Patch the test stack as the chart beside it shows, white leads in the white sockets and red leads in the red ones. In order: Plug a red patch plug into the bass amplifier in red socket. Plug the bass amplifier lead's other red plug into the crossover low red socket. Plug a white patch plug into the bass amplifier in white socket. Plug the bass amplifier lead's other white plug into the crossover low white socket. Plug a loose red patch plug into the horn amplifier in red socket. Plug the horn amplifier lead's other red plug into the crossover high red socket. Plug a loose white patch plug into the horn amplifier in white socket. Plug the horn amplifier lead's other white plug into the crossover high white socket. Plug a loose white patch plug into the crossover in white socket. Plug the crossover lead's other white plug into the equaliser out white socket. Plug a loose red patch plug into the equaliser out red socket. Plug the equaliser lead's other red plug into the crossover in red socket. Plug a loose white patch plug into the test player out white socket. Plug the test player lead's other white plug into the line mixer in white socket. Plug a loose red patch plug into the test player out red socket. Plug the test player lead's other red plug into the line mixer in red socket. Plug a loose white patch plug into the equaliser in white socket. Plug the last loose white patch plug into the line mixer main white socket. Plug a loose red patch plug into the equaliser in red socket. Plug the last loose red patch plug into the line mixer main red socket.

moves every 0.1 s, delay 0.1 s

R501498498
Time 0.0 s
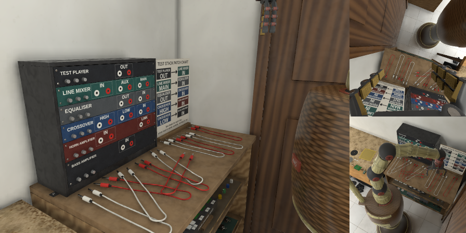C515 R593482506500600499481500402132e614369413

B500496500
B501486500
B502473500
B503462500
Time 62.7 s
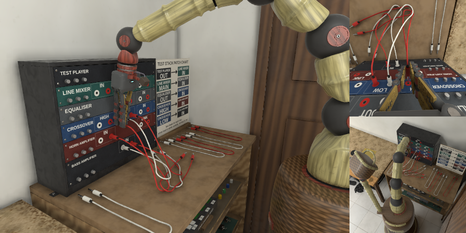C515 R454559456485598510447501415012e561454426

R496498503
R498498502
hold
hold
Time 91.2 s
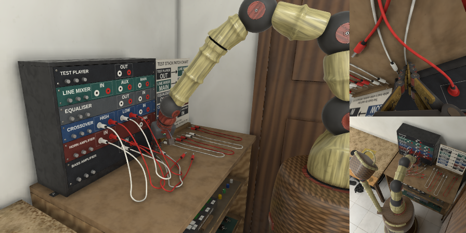C515 R480607498474584547413500451000e563471438

hold
hold
R501486500500500500525
R501474500499500499500
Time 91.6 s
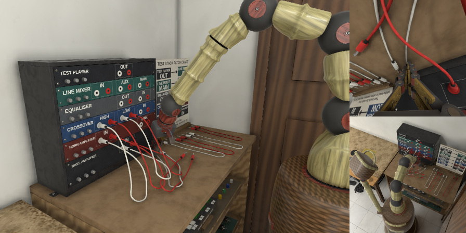C515 R480606499474584547413500451000e563470438

R500471502494500496500
R500479503488500493500
R498484505484500491500
R497486504483500491500
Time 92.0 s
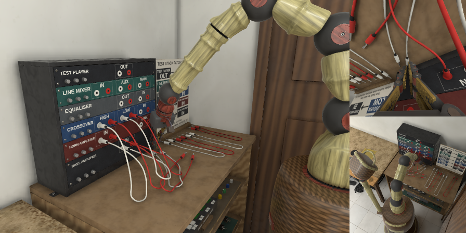C515 R480597499478589540413501451008e563462440

R496490504484500492500
R496495506486500493500
R497498505491500495500
R498499502496500498500
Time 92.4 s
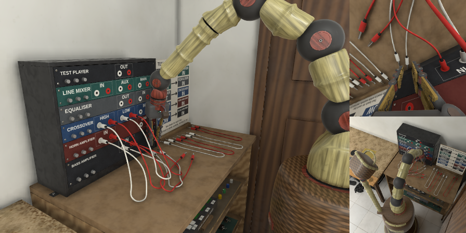C515 R478593501489597520413500451025e560462447

R500498499499500500500
hold
hold
R503508498
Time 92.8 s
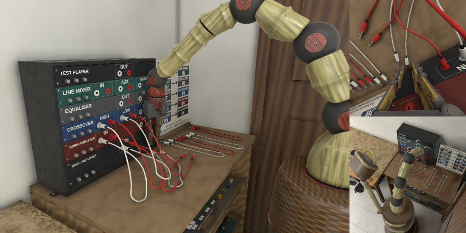C515 R478593502491598516413500451025e559463448

R505517497500499500500
R507525496
R505524497
R503522497
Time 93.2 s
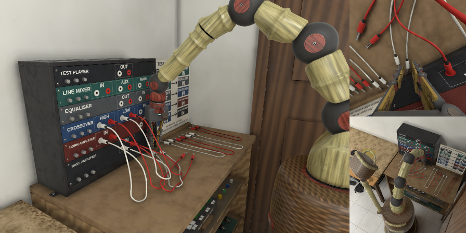C515 R479599501491598516413500450025e557466449

R502519498
R501512499
R501507500
hold
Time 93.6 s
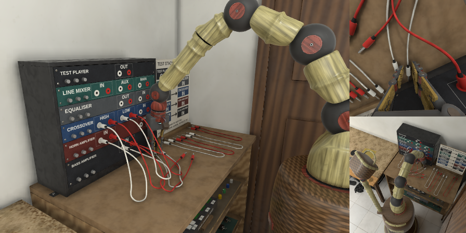C515 R480608501491598516413500450025e554469451

hold
R501501500501500500475
hold
hold
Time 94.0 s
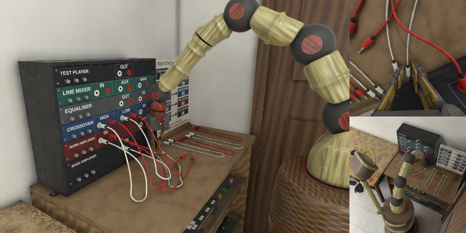C515 R480608501491598516413500450025e554470451

hold
R502501500
hold
hold
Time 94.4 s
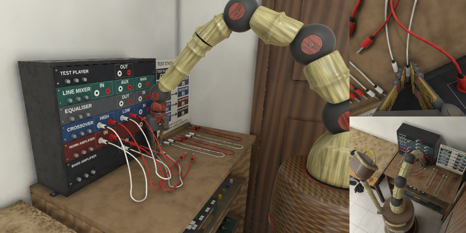C515 R479608501490598516413500450013e554470451

hold
R502499499
R505489497500499500500
R508476495500497500500
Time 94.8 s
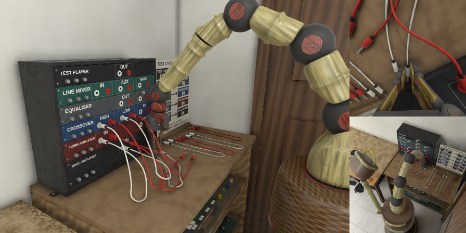C515 R480608501490598517413500450012e554470451

R512457491500491500500
R515445486500485499500
R512436484500481499500
R508434484500479499500
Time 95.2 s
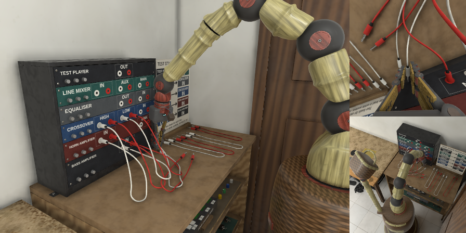C515 R484595498488598516419500441012e563460446

R506434483499478499500
R506438483499479498500
R501447487499484499500
R494460494500490499500
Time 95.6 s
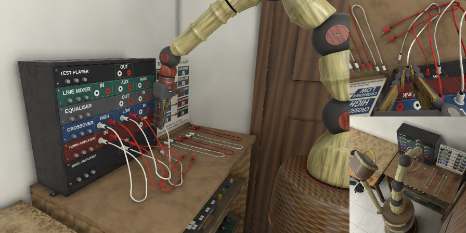C515 R487569491485598512440501420012e576448439

R488478501
R486490505
R491497504
R498498502
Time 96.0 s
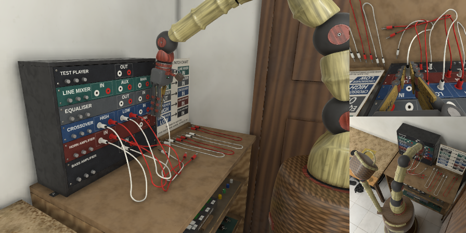C515 R482559491486598510447501415012e576447438

R502497500500500501500
hold
hold
hold
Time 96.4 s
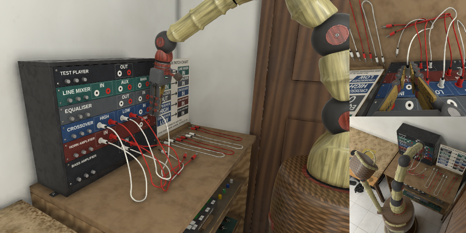C515 R482559491485598510447501415012e576447438

hold
hold
R496497502
R490496505500499500500
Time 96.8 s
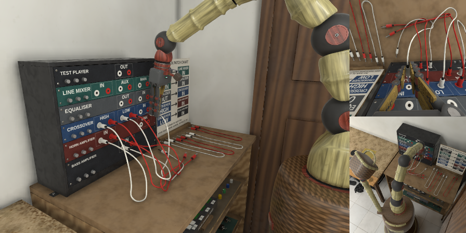C515 R482559491485598510447501415012e576447438

R488497506
R489499506
R492498505
R493497505
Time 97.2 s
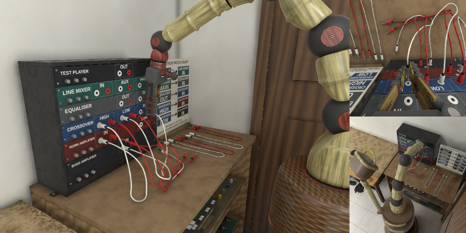C515 R478559494485598510448501415012e573449440

R496497503
hold
R500499499
hold
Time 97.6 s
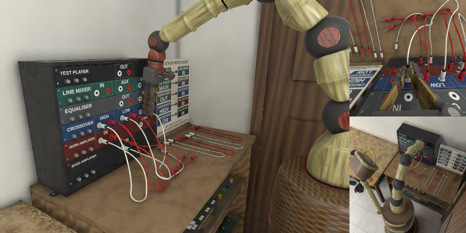C515 R475558495485598510448501415012e571450441

hold
hold
hold
hold
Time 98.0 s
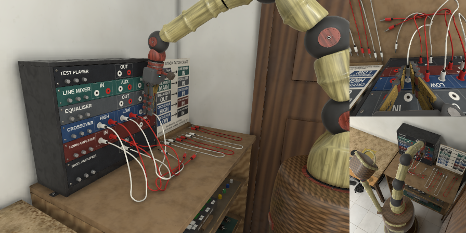C515 R475558495485598510448501415012e571450441

R495498503
R490497507
R486497509
R486497509
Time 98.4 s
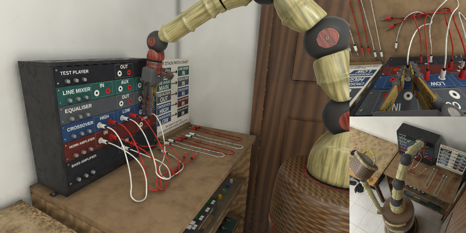C515 R474558496485598510448501415012e569451442

R485496509
R486496508
R490496506
hold
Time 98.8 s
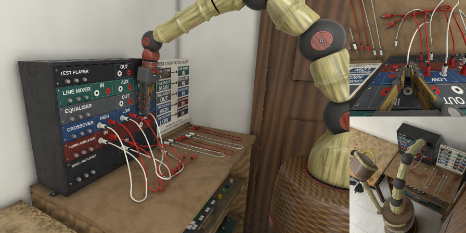C515 R471558498488599508448501415012e565455445

R494497504
R497498502
hold
R497498502
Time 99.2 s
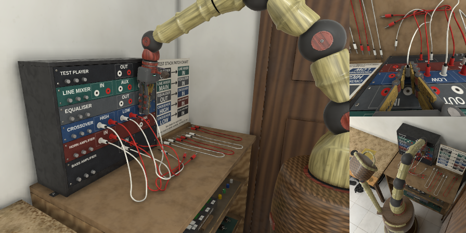C515 R471558498487599509448501415012e565455444

R497498502
hold
hold
R499498501
R501498499501501502513
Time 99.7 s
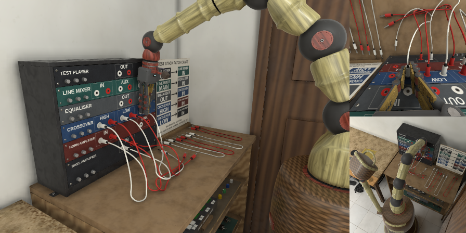C515 R471558498487599509448501415012e565454444

hold
hold
hold
hold
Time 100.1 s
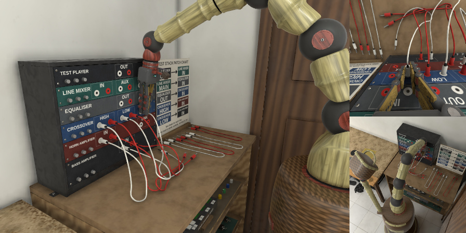C515 R470559498486598510447501415016e566453444

R503497499
R504496499
R506490496
R511482493
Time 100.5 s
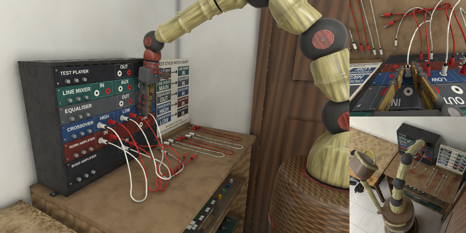C515 R471558498485598510447501415025e567453443

R524470487500501500500
R540465483500503500500
R553469485500505501500
R557483491500506500500
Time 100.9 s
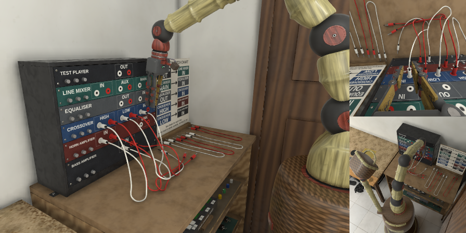C515 R482547493485598511445500417025e577446438

R543514505500507499500
R521543517500507499500
R502562524499507499500
R493565524499507500500
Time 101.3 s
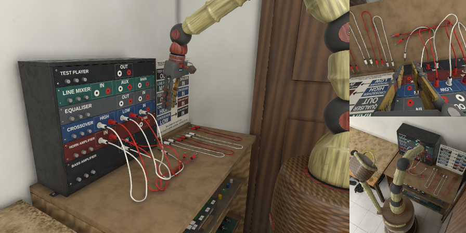C515 R496555496485598512438500422025e587442435

R491562520500507500500
R492560516501506501500
R493552511501505501500
R495543506
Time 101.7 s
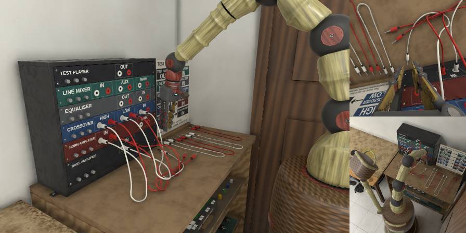C515 R492581504487598513431500428025e574452445

R497530503
R499520500
R501509499
R501502499
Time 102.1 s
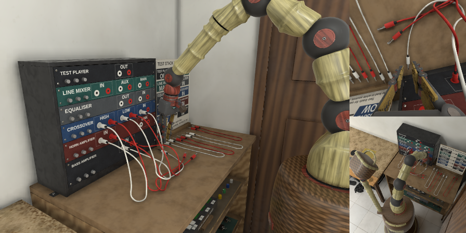C515 R491593505487598513430500429025e568458450

hold
R500498499500501500500
hold
Re495498502
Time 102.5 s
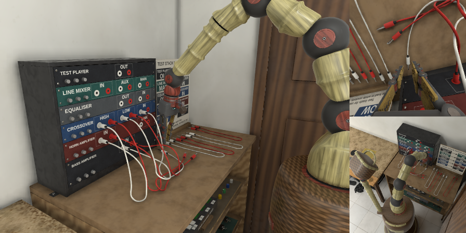C515 R491593506487598513429500429025e568459450

hold
hold
hold
R503507497
R505516495
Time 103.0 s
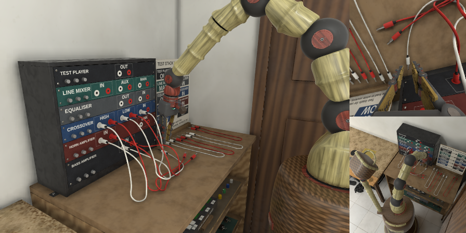C515 R491593505487598513429500429025e567458450

R505524494
R503524496
R502523497
R502519498
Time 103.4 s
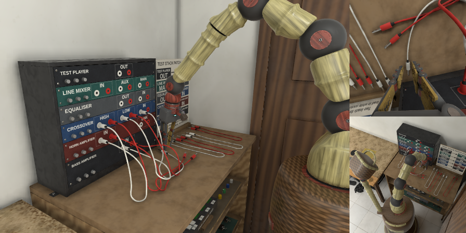C515 R492602504487598513429500429025e565461452

R501512499
R501506499
R501502499
hold
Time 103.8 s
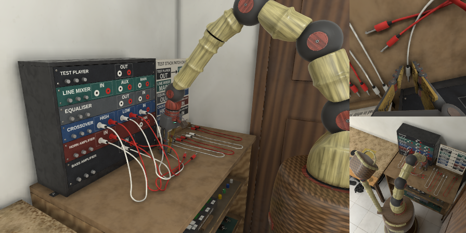C515 R493608504487598513429500429025e562464453

hold
R501501499501500500475
hold
hold
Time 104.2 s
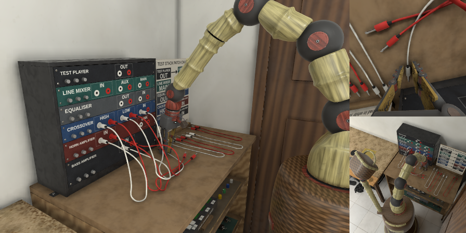C515 R493608504486598514429500429025e562465453

R501501499
hold
hold
hold
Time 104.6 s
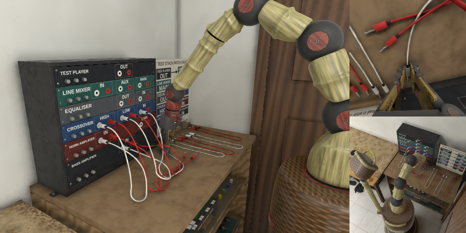C515 R492608504486598514429500430013e562465453

hold
hold
hold
R502494499
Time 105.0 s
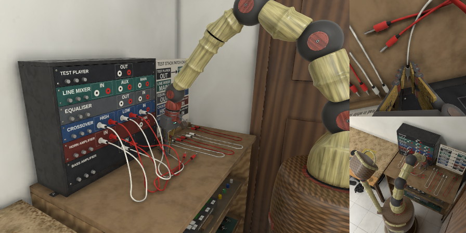C515 R492608504486598514429500430012e562465453

R502483499
R501464499500499500500
R500447497500497500500
R500436495500496500500
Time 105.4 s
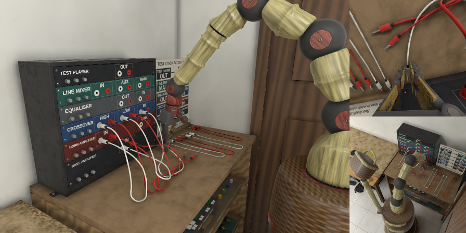C515 R493600504486598514430500429012e565461451

R499433491500495499500
R498431488499495499500
R498432484499495499500
R497432481499495500500
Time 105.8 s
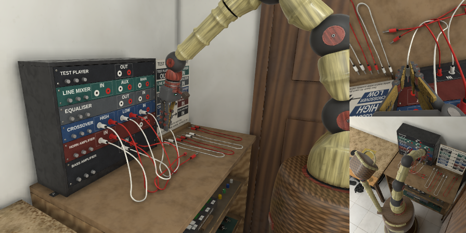C515 R492574500486598513435500424012e575450444

R496433476500495500500
R494436471500495499500
R492439465500495499500
R487449458499495499500
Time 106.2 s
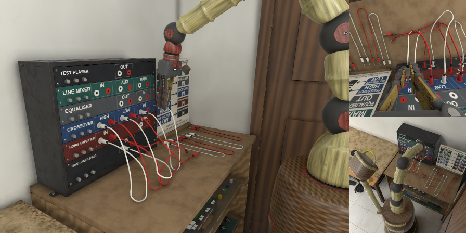C515 R490546489485598512441501419012e586441432

R482461450499495500500
R475482448499495500500
R467505452499496500500
R464519466499497500500
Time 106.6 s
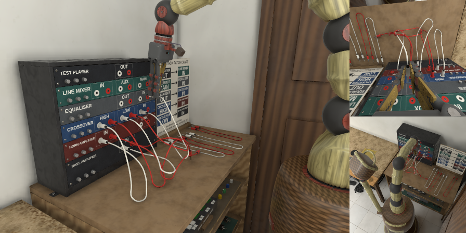C515 R480537469485598511446501416012e585440426

R466522484
R473513498
R481506505
R489501506
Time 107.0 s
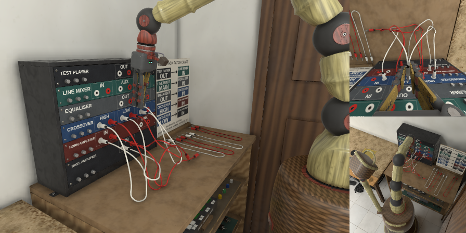C515 R469544465485598510447501415012e576444427

hold
hold
hold
hold
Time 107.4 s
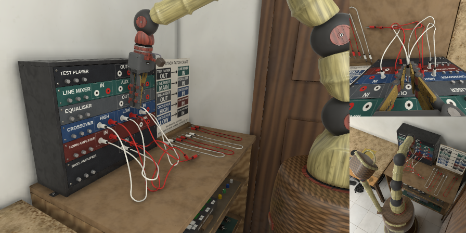C515 R467544467484598510447500415012e573445428

hold
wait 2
R501498501
hold
hold
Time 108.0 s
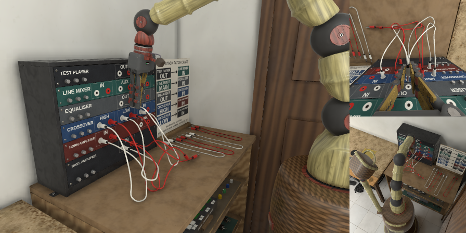C515 R467544467484598510447500415012e573445428

hold
R496498503
R491497506500500499500
R489497507
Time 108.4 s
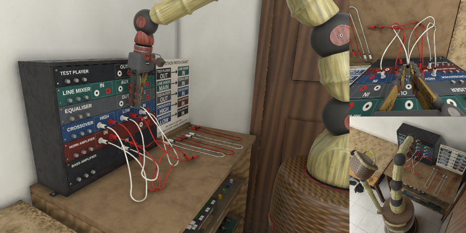C515 R466544467484598510447500415012e573445428

R491498507
R493498506
R494497505
R496498503
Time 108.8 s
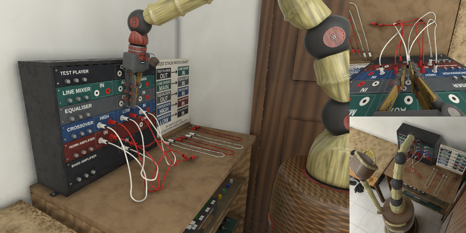C515 R462544470486598510447501415012e568448430

hold
hold
hold
hold
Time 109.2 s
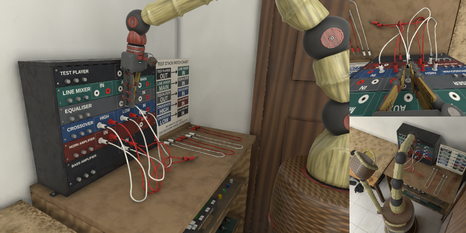C515 R460544471485598510447501415012e567449431

hold
hold
hold
hold
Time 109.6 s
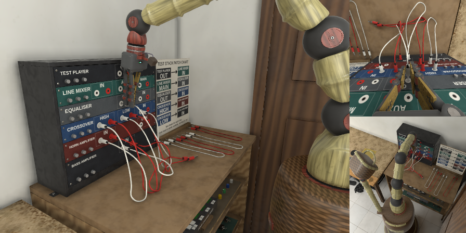C515 R460544471485598510447501415012e567449431

R500498501
R495498504
R490498507
R487498509
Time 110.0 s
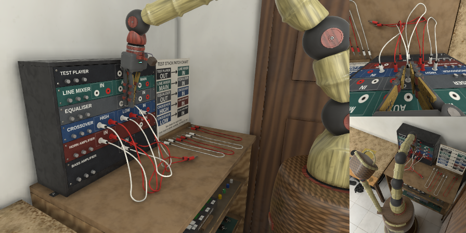C515 R460544471486598510447501415012e566449431

R486498510
R485497510
R485497510
R488497508
